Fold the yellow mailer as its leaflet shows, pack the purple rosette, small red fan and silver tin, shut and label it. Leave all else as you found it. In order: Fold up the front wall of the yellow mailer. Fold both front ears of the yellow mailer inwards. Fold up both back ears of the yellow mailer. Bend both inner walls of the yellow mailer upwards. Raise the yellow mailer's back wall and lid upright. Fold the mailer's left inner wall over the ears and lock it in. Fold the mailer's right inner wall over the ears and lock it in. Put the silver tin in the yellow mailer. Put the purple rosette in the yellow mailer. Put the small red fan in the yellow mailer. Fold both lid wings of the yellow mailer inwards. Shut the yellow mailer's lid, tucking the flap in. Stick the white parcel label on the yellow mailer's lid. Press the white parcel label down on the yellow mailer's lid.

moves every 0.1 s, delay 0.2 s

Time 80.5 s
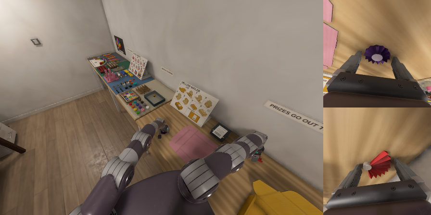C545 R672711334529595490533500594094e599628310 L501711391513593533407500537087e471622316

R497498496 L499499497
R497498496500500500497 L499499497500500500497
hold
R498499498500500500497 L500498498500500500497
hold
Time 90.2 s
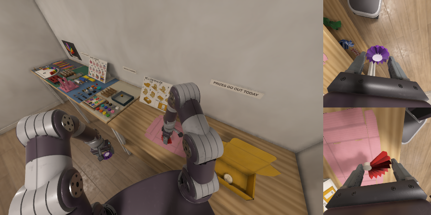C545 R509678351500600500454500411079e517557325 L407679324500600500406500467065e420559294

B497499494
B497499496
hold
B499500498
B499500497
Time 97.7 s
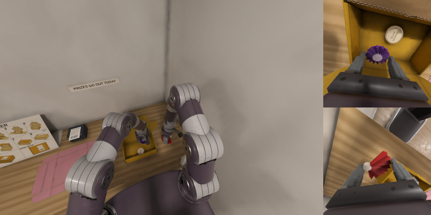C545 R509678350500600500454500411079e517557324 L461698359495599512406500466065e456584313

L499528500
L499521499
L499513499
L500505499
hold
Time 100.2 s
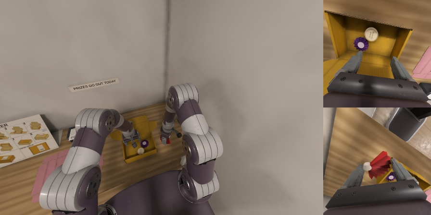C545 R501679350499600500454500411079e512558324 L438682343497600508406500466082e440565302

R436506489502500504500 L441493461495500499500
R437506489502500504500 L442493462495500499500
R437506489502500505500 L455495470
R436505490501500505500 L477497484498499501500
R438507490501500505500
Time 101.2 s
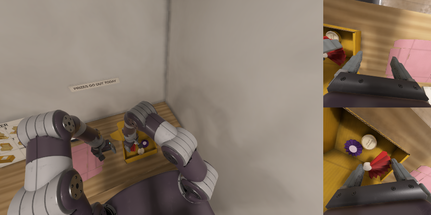C545 R443692342489599506453500412079e478576316 L408679323500600500406500466082e421559294

R501532502
R501531501 L501499499
R501526500
R501517500
R501508500
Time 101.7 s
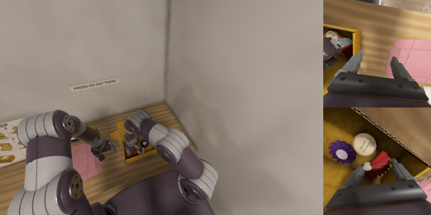C545 R442708343489599506453500412079e474588320 L408679323500600500406500466082e421559294

R501503499
R501500499
hold
hold
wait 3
L502499499
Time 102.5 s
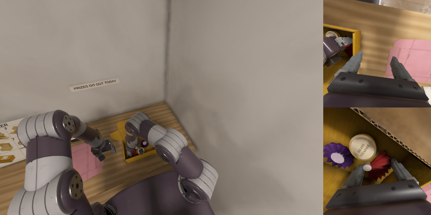C545 R442711343488599506453500412079e474592320 L408679323500600500406500466082e421560294

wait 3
R501500499500500500510 L474499519507490503497
L448498537514481506500
L441495545519481508500
L447490545522486510500
L451487544523488511500
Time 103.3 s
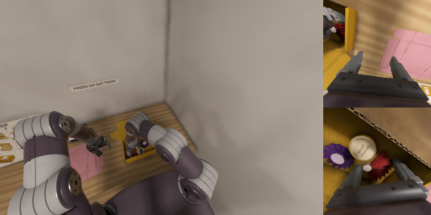C545 R442711343488599506453500412089e473592320 L395679333494599512413501451079e417562294

L452484543523489512500
L453479540523490512500
R501499500 L453474538524491512500
L453471536525491512500
R501495500 L454469536525494513500
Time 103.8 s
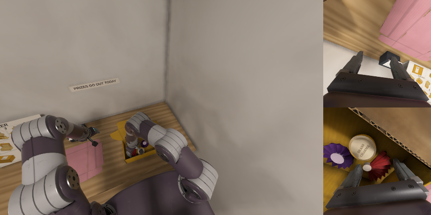C545 R442711343488599506453500412089e474592320 L366670359468581549425510434079e409568295

R501473499 L461464543523507518500
R502450498 L473461551521521523500
R507440496500502500500 L492463550519530524500
R514444496499505500500 L511470544517535521500
R533463502496515498500 L528479535515538518500
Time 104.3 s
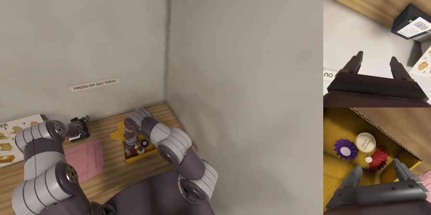C545 R443694342488599507452500412089e478577317 L349652383464543583410507457079e401578297

R552484510494526496500 L541490524511541515500
R561496515494531496500 L552504510506543513500
R563500516495532495500 L557517494502545510500
R563500515496532495500 L558530475496545507500
R559500513496530495500 L555539461491544506500
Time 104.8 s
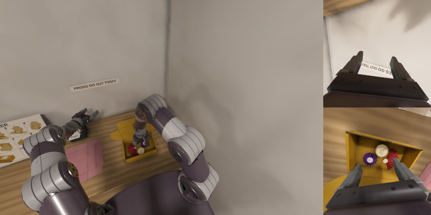C545 R465685347493600503423497436089e490567319 L367649394518525595403486522079e393589298

R539500507498520496500 L542536457488536504500
L529531458487527501500
R503499500 L523527459486522500500
L521524461487520500500
L514515475491514500500
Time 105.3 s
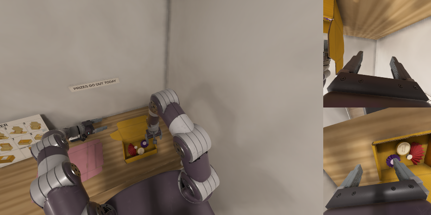C545 R484685351500600500406500467089e500565325 L390668373570543557440493579079e388603299

L508506488
L504501496
hold
L501499499500501500500
hold
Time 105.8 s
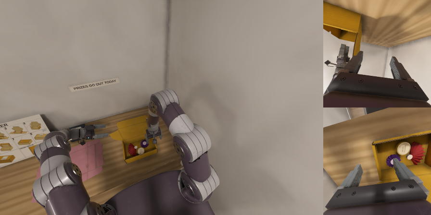C545 R484685351500600500406500467089e500565325 L393673366576547545450500586079e388605300

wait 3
R502499499
hold
R502500500
hold
hold
R501499499
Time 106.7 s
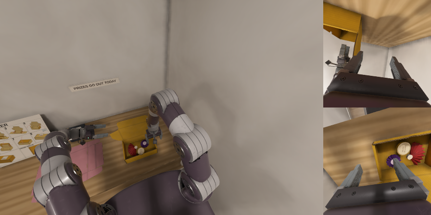C545 R484685351500600500406500467089e500565325 L393673366577547544450500587079e388606300

R500506502500500500460e501509502 L505499500
R498517508500500500460 L512499501
R496526514500500500469 L516499502
R496528516 L517498503
R497530513 L517499503
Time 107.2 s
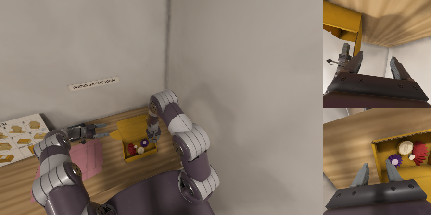C545 R483689355500600500406500467044e499570329 L397671367577547544450500587079e390602301

R497530510 L518498502
R498523506 L514498501
R500511502 L507498500
hold
hold
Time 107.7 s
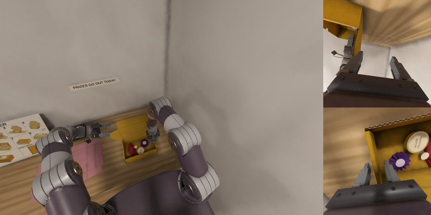C545 R481702359500600500406500467040e496581334 L404671368577547544450500587079e393598302

hold
R501500499500500500460 L503499496
L505499492
R501501499 L505499490
R501502499 L505499488
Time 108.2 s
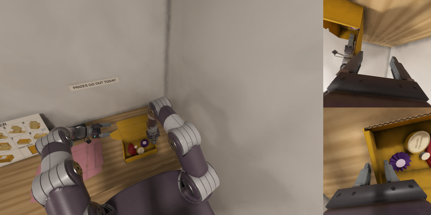C545 R481703359500600500406500467013e496582334 L405671366577547544450500587079e393597302

R501503499 L508499482500502500500
L512499478500503500500
L518499478500504500500
L525499481499506500500
L532499487499508500500
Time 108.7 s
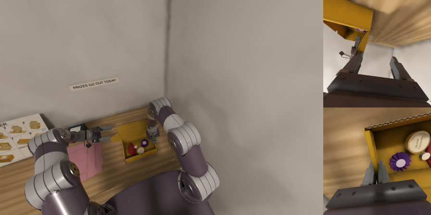C545 R481703360500600500406500466013e496582335 L408671359578547543452499588078e393593300

L536499494500508500500
L535499504500507500500
L531499512499506499500
L525499518500504500500
L518500519
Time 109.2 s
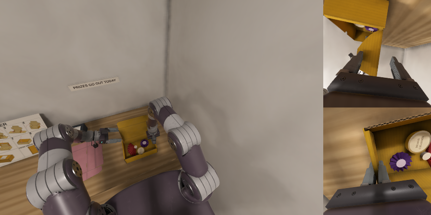C545 R481703360500600500406500466013e496582335 L426671357583547531465500594079e401589304

L510499513500500500500
hold
hold
hold
R501503499 L505499495500500500460
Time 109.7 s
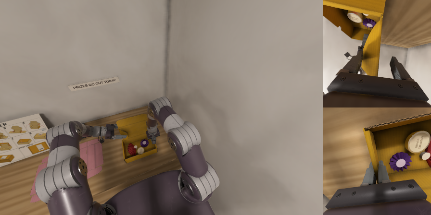C545 R481703360500600500406500467013e496582335 L430671362583547529467500594079e404590307

L509499490500500500460
L508500492500500500460
L504499497500500500460
L501500499500500500466
L501500499
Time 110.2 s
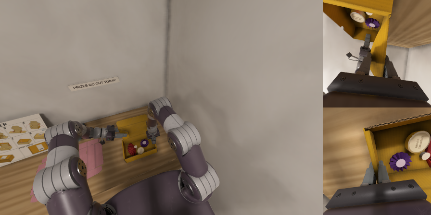C545 R481703360500600500406500467013e496582335 L433671359583547529467500594020e405588307

hold
hold
R501499500500500500500
hold
hold
hold
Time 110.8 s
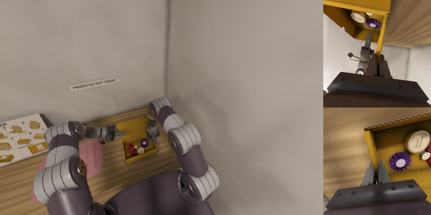C545 R481703360500600500406500465013e496582335 L433671359584547528468500595010e405589306

R500499498500501500540
R500499498500501500540
R500499499500501500540
R501500500500500500540
R501500500500500500540
R501499499500500500540
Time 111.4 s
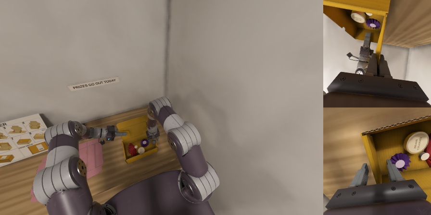C545 R481703360500600500406500465053e496582335 L433671359583547529467500594009e405588306

R501499499500500500511
hold
R501499499
R502483493500501501500
R506462484
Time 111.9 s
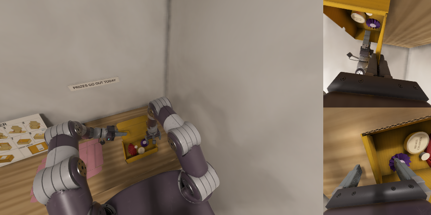C545 R481703360500600500406501465094e496582335 L433671359583547529467500594009e405588306

R508449483500494502500 L501499500501502500500
R509446489500483504500 L501500500501505500500
R508452499501472506500 L501500500500505500500
R508460509503464508500
R508465513504460508500
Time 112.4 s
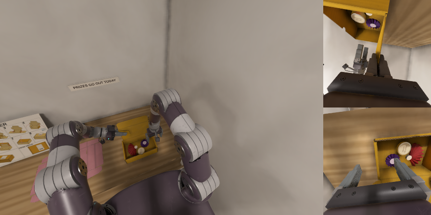C545 R484681354495600501413496451094e502565326 L433671359585547525471500596009e405589307

R507467513506459509500
R507467513508459509500
R507467515509459509500
R505466520511460509500
R503467527513461510500
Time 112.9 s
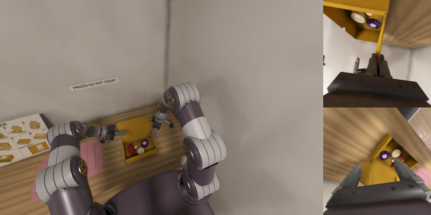C545 R488661362475597502478496403094e517553318 L433671359585547524472500596009e405590307

R499472539513469512500
R493480550511479513500
R489488557508490512500 L500500500
R486495560505498511500
R488511549503503514500
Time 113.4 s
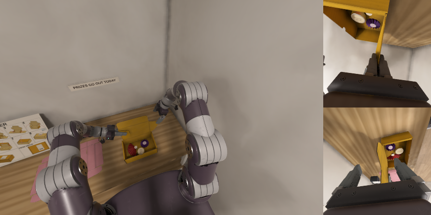C545 R486648385454589504524517404094e522557326 L433671359585547524472500596009e405590307

R492529533502505518500
R497528518501504515500
R499515507501503508500
hold
R500501498500501501500
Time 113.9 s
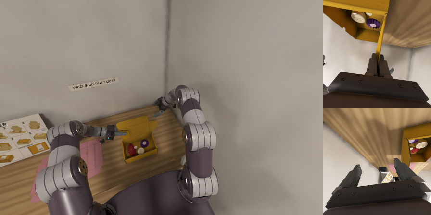C545 R482657401435576508515524404094e525572339 L432671359585547524472501596009e405590307

hold
hold
hold
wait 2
R499499498
hold
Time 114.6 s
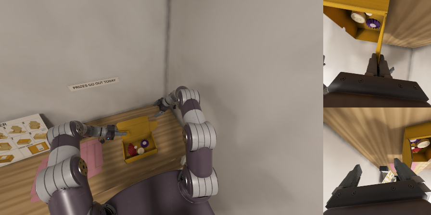C545 R482657401434575509514524404094e526574340 L433671359585547524472500596009e405590307

hold
hold
R494512492498497499500
R489524484496495498500
R494520473497496499500
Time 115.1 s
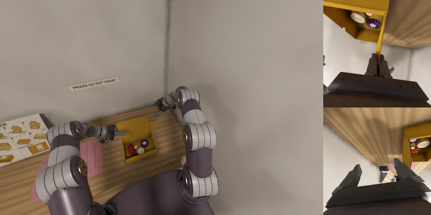C545 R481659400435575508515523404094e525575340 L433671359585547524472500596009e405590307

R503508464
R507501462
R504500465
R496501469
R488501472
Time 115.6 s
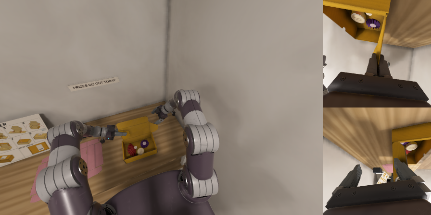C545 R481665385435576504518521404093e524572336 L433671359585547523474500597010e405590307

R482500476
R480500481 L500500500502495501500
R489503483 L501501491509496504500
R500508482 L503503482517498507500
R507512481 L505506478523499509500
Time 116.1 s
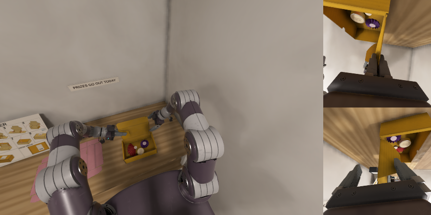C545 R474666372435576503519520404094e521567328 L433671357584547528472494596009e405588306

R508515480 L507508478525500509500
R506517483 L507510479524500509500
R504518485 L507510481523501509500
R504518488 L506511484521501508500
R506513490500500498500 L505510486519501507500
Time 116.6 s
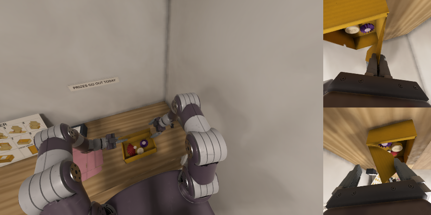C545 R477674363435576503519521404094e521571327 L435674348575543550475448582009e404585299

R519492497500499492500 L504507491511500505500
R530469503500497486500
R522453501501497483500
R506447494501497481500 L501500498
R489447488501498480500
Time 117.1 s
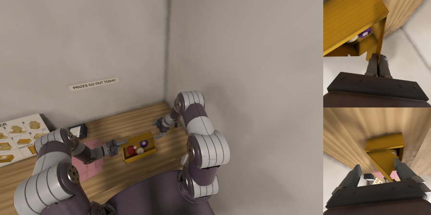C545 R486667361449586502525517405094e523560322 L437677344573538557480433571009e403588297

R477454484501498481500
R464470481501498485500
R453486478501499489500
R447495477501499491500
R448500476501499493500
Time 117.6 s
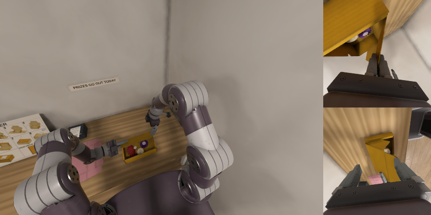C545 R472648353477597502533510406094e512546308 L437677344572539557480433571009e404588298

R460512477
R476524479500500499500
R491528482
R501526485
R503526490
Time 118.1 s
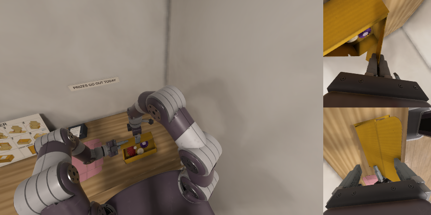C545 R455656342485599503534508406094e499550306 L437677344573538557480433571009e404588297

R502527496
R499527503
R497525508
R496520512
R496514512
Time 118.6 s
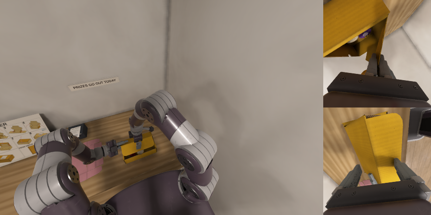C545 R455670341485599502534507406094e494557311 L437678344573539557480433571009e404588298

R498508508
hold
hold
R500499501
R500499500502500501471
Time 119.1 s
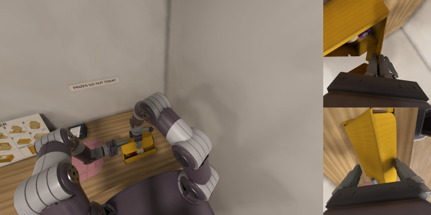C545 R454674344485599502534507406094e492561314 L437677344572539557480433571009e404588297

R500501496504500502500
R500503493506501503500 L502500498501501500500
R501508494 L503503495506501502500
R501513498 L504506493510501504500
R500514500501500501500 L504507492513501505500
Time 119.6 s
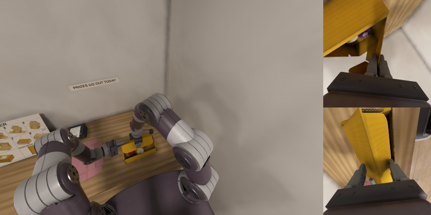C545 R454676342483598507533513406065e492561312 L437678344571537559480430569009e404589297

R500513500 L505509491514502505500
R501510499 L505509491514502505500
R502508497 L505509492513502505500
R502507496 L504509493512501505500
R502507494 L504509493511501504500
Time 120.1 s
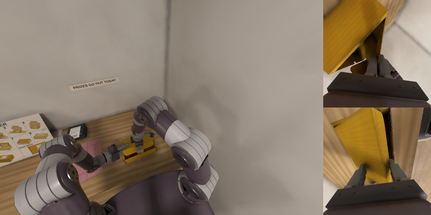C545 R455683341482598508533513407066e490565314 L438682341569528567488414549009e403598296

R503504493 L503507495508501503500
R503501493 L502504496505501502500
R502499495
hold
hold
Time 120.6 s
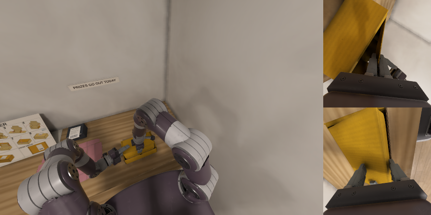C545 R456685338482598509533514407066e489566313 L439685339568523570492408537009e402603295

hold
L501501499501500500515
hold
L501500499
R501500499
hold
